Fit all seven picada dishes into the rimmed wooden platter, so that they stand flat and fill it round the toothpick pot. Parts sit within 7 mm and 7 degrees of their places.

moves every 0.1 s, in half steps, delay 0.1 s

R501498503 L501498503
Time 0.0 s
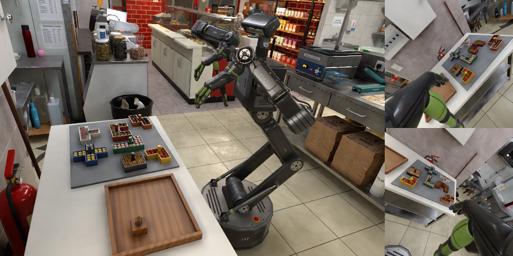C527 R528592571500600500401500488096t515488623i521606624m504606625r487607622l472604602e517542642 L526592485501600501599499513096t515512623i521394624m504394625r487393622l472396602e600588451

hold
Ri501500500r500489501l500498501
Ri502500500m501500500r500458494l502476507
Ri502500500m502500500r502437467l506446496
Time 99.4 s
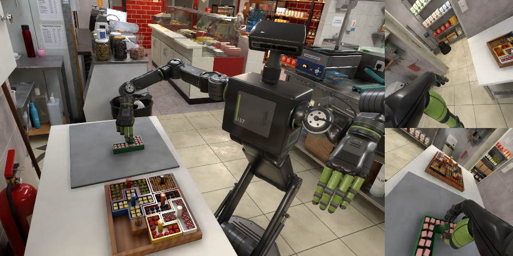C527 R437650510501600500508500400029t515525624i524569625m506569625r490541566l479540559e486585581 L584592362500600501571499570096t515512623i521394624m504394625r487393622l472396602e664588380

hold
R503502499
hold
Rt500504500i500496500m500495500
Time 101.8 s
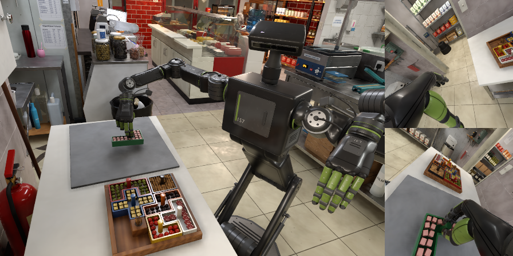C527 R438642510500600500507500400006t516532624i524554625m506553625r490540560l479540554e487584582 L584592362500600501571499570096t515512623i521394624m504394625r487393622l472396602e664588380

R501456498t500512496r500501497l500501498
R500472500l500501498
hold
Rr500501498l500501499
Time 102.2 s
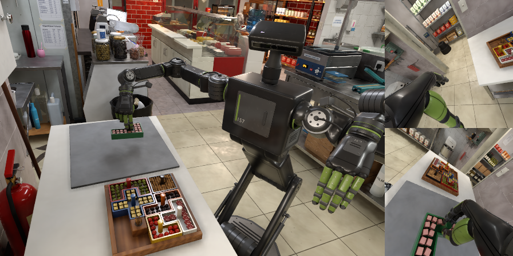C527 R438634510500600500508500400006t516533624i524554625m506553626r490541557l478541552e488584582 L584592362500600501571499570096t515512623i521394624m504394625r487393622l472396602e664588380

hold
hold
R499494486500504500500
R493492471500508500500
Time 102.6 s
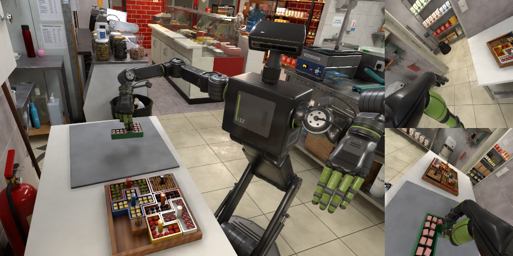C527 R437634510500600500507500400006t516533624i524554625m506553626r490542556l478542551e488584582 L584592362500600501571499570096t515512623i521394624m504394625r487393622l472396602e664588380

R487490445500516500500
R486490422500524500500
R504492402500532500500
R524494390499538502500
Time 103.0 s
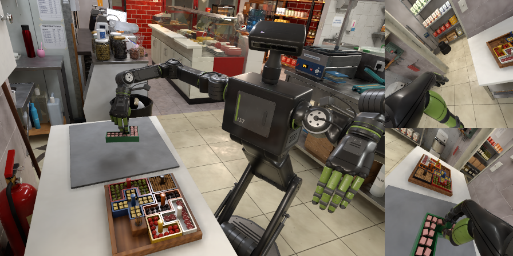C527 R435633497501600500493500400005t516533624i524554625m506553626r490542556l478542551e483585578 L584592362500600501571499570096t515512623i521394624m504394625r487393622l472396602e664588380

R539494387497540501500
R545494390497542501500
R543496389497542501500t499511497m500493496r500501500e450506438
R533496386497542501500e441502415
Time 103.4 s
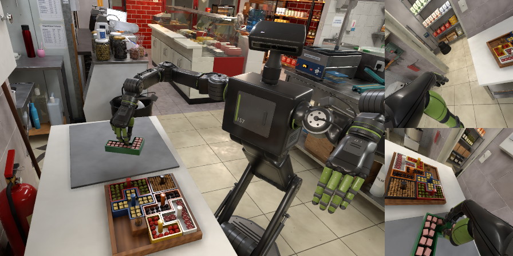C527 R443633473500600499464499407005t516533624i524554625m506553626r490542556l478542551e475586569 L585592362500600501571499570096t515512623i521394624m504394625r487393622l472396602e664588380

R524496385498542499500
R522496384498544499500
R521496384497544501500i499497499
R521494384497542501500
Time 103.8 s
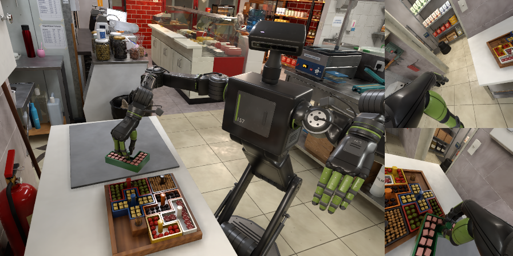C527 R448633448500600498437498422006t515532624i524554625m506553625r490543556l478542551e463587548 L584592362500600501571499570096t515512623i521394624m504394625r487393622l472396602e664588380

R522496384498542499500
R521496386498542499500e491498354
R521496386500542500500e506492353
R521494386499542502500e522496352
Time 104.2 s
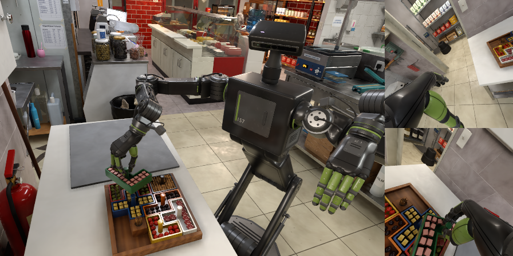C527 R452632422500600496417498445006t515533624i524554625m506553625r490543556l478542551e457589517 L584592362500600501571499570096t515512623i521394624m504394625r487393622l472396602e664588380

R521496386497542501500e537500354
R519496387498542499500e553498358
R519500390498540499500e568496359
R519508399497538501500
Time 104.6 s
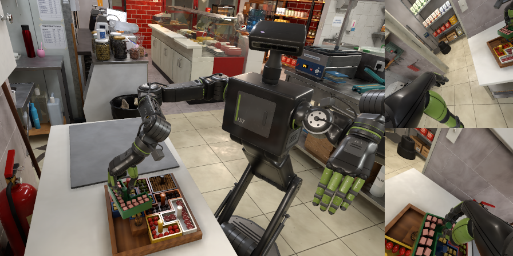C527 R456632397500600496404499473006t515533624i524554625m506553625r490543556l478542551e465588486 L584592362500600501571499570096t515512623i521394624m504394625r487393622l472396602e664588380

R513526430497528501500
R507540463498516499500
R500538488
R498526499
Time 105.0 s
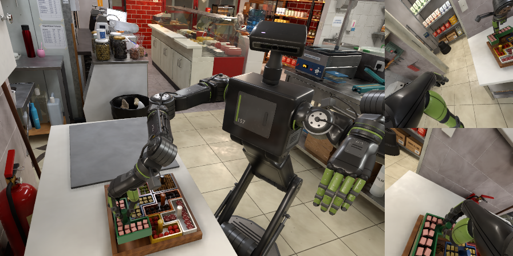C527 R459639383499600496401499490006t515533624i524554625m506553625r490543556l478542551e478590466 L585593362500600501571499570096t515512623i521394624m504394625r487393622l472396602e664588380

R498510504
hold
hold
hold
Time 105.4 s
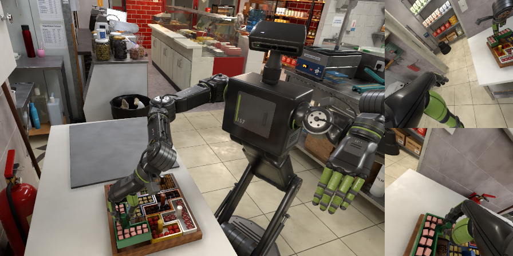C527 R458642383499600495401499490006t515533624i524554625m506553625r490543556l478542551e479592465 L585592362500600501571499570096t515512623i521394624m504394625r487393622l472396602e664588380

Rt498511496m499492495
R500498504
R500500504
R497502505
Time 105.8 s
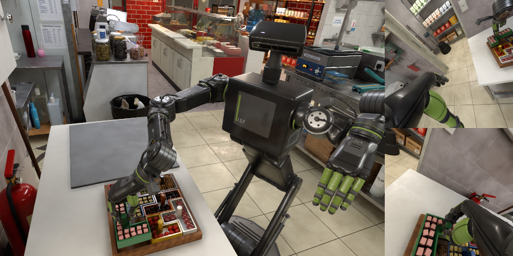C527 R458642383499600495401499490006t515533624i524554625m505553625r490543556l478542551e479592465 L585592362500600501571499570096t515512623i521394624m504394625r487393622l472396602e664588380

R494502506
R494500506
R497500505
R500502504
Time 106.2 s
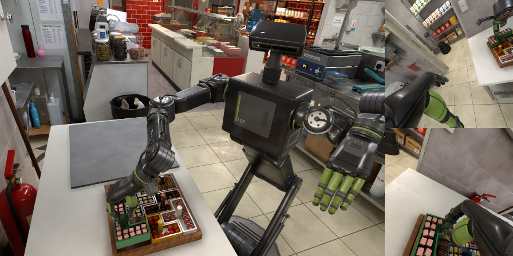C527 R457643383499600495401499490006t515533624i524554625m505553625r490543556l478542551e479593466 L585592362500600501571499570096t515512623i521394624m504394625r487393622l472396602e664588380

R501506503
R501508503
R501508503
R500506504
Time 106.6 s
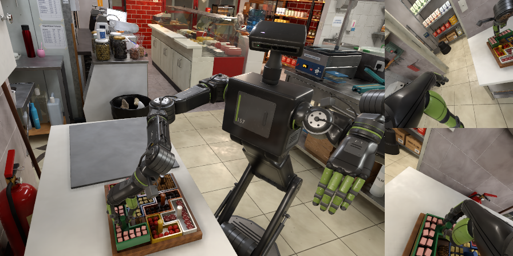C527 R457645384499600495401499490006t515533624i524554625m505553625r490543556l478542551e479594466 L585592362500600501571499570096t515512623i521394624m504394625r487393622l472396602e664588380

R502504508
R503502511498502499500
R503502511
R502504508
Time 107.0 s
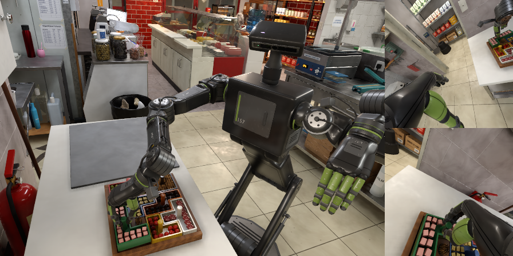C527 R458647385499600495400499491006t515533624i524554625m505553625r490543556l478542551e478595467 L585592362500600501571499570096t515512623i521394624m504394625r487393622l472396602e664588380

R502506505
R500508504
R501506503
R499506502
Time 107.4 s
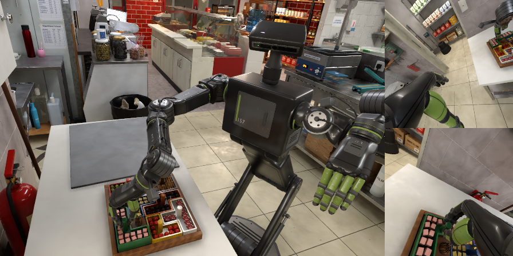C527 R458649385499600495400499491005t515533624i524554625m505553625r490543556l478542551e478596467 L585592362500600501571499570096t515512623i521394624m504394625r487393622l472396602e664588380

R499506502
R499506502
R501504503
R503504504
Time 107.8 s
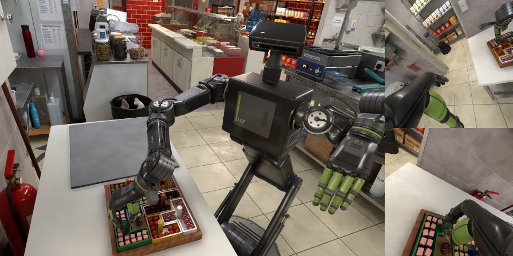C527 R458651385499600495400499491005t515533624i524554625m505553625r490543556l478542551e478597467 L585592362500600501571499570096t515512623i521394624m504394625r487393622l472396602e664588380

R503504504
R501502503
R501496503
hold
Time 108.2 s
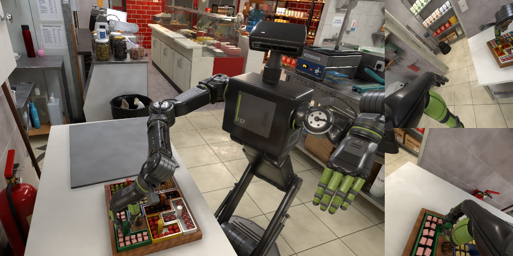C527 R458652385499600495400499491005t515533624i524554625m505552624r490543556l478542551e479598467 L585592362500600501571499570096t515512623i521394624m504394625r487393622l472396602e664588380

R499496502
hold
hold
hold
Rt499508498i500498499m500494497
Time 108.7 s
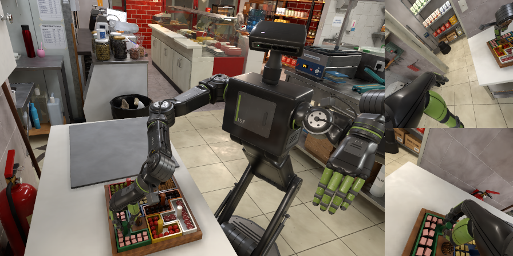C527 R458652385499600495400499491006t514532624i524554625m505552625r490543556l478542551e479598467 L585592362500600501571499570096t515512623i521394624m504394625r487393622l472396602e664588380

R500498504t500503499i500499500m500498499
Rt500499500i500501500m500501500
Rt500497500i500503500m500503500
Rt500495500i500505500m500505500
Rt500490500i500514500m500514500r500498503l501498502
Rt500494500m500514500r500497504l500499503
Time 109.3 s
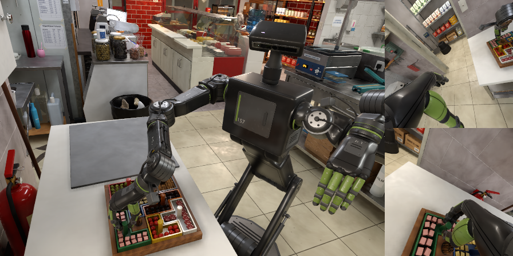C527 R458652385499600495400499491014t514528624i524558625m505557625r490543556l478542551e479598467 L585592362500600501571499570096t515512623i521394624m504394625r487393622l472396602e664588380

Rt500498500i500508500r500499505l501498506
Rm501503501r500499503
Rr500500502l500500503
R501494503r500500502l500500502
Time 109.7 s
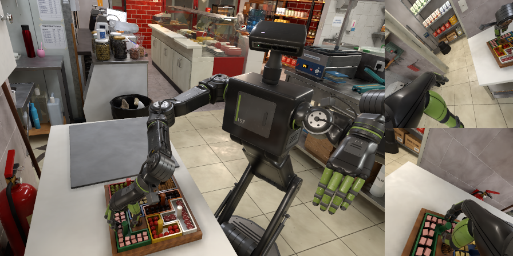C527 R458652385499600495400499491030t515524624i524569625m506569625r490540562l479539557e479598467 L585592362500600501571499570096t515512623i521394624m504394625r487393622l472396602e664588380

R501478503r500500502l500500502
R501456503r500500502
R502426501r500500502
R508402498502496501500t500494500i500506500m500507500r500500502
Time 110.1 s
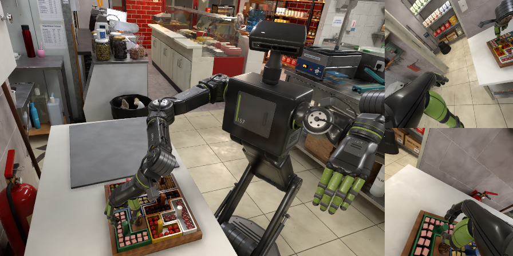C527 R458646385499600495400499491029t515524624i524569625m506568626r490540564l478539559e478596467 L585592362500600501571499570096t515512623i521394624m504394625r487393622l472396602e664588380

R524396493502486501500t500485500i500515500m500516500
R539406487502476501500e506448494
R551432482504468502500
R560458478504464502500
